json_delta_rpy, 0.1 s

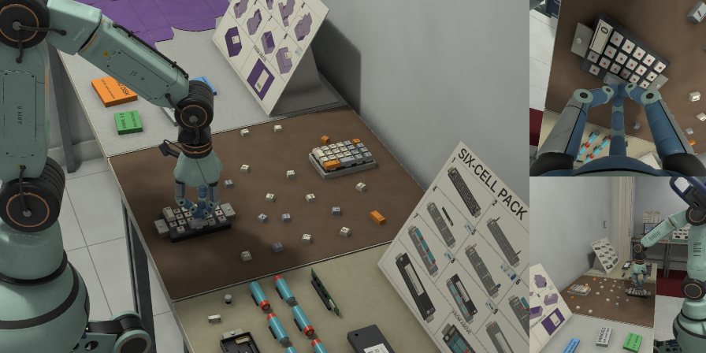R 285 -87 55, 0 -1 -100, 100 0 0, 0, tips 0 -6 146, 5 3 146, -5 3 146. Base. Camera -119 -1418 1199, 30 74 -61, 93 -37 1

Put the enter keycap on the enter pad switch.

{"arm": {"position": {"x": 17.5, "y": -4.5, "z": 0.8}, "rotation": {"roll": -0.1, "pitch": -0.1, "yaw": -0.5}, "grip": 0.09, "thumb": {"thumb_x": 0.0, "thumb_y": -10.2, "thumb_z": 2.0}, "index": {"index_x": 15.1, "index_y": 8.0, "index_z": 4.0}, "middle": {"middle_x": -15.1, "middle_y": 8.0, "middle_z": 4.0}}}
